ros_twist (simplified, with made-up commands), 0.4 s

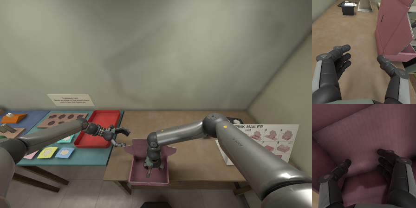R 384 14 20, 2 1 -100, 30 95 1, 68, tips 0 -42 145, 23 40 146, 0 44 147, -23 41 147. L 524 216 131, -4 -88 -47, -100 4 0, 66, tips 0 42 145, 23 -41 147, 0 -41 147, -23 -41 147. Base. Head 0 41. Camera 137 2 801, 75 0 -66, 0 -100 0

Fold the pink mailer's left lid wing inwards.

right_twist: {linear: {x: 0.000, y: 0.000, z: 0.000}, angular: {x: 0.00, y: 0.00, z: 0.00}}
right_gripper: {position: 0.069}
right_thumb: {thumb_x: 0.000, thumb_y: 0.000, thumb_z: 0.000}
right_index: {index_x: 0.000, index_y: 0.003, index_z: 0.001}
right_middle: {middle_x: 0.000, middle_y: -0.005, middle_z: 0.000}
right_ring: {ring_x: 0.000, ring_y: 0.000, ring_z: 0.000}
left_twist: {linear: {x: -0.099, y: -0.049, z: 0.015}, angular: {x: 0.00, y: 0.00, z: 0.02}}
left_gripper: {position: 0.066}
left_thumb: {thumb_x: 0.000, thumb_y: 0.000, thumb_z: 0.000}
left_index: {index_x: 0.000, index_y: 0.000, index_z: 0.000}
left_middle: {middle_x: 0.000, middle_y: 0.000, middle_z: 0.000}
left_ring: {ring_x: 0.000, ring_y: 0.000, ring_z: 0.000}
cmd_vel: {linear: {x: 0.000, y: 0.000}, angular: {z: 0.000}}
head: {pan: 0.00, tilt: 0.00}
